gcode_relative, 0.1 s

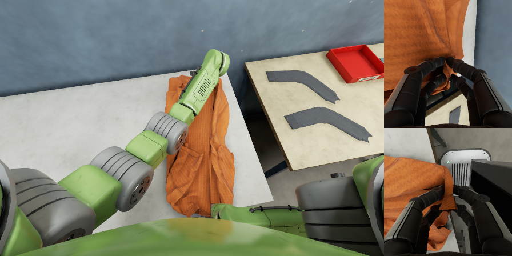R 100 -98 31, 8 0 -100, -100 0 -8, 0, tips 19 -6 148, 18 9 148, -18 9 149, -18 -8 148. L 696 -86 108, 49 -1 -87, 87 0 49, 0, tips 19 4 147, 18 -11 147, -18 -9 148, -18 9 149. Base. Head 0 63. Camera 96 -2 773, 45 0 -89, 0 -100 0

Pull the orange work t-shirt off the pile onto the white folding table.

T1 G91 G1 X0.0 Y0.0 Z0.0 A0.0 B0.0 C0.0 S0.5
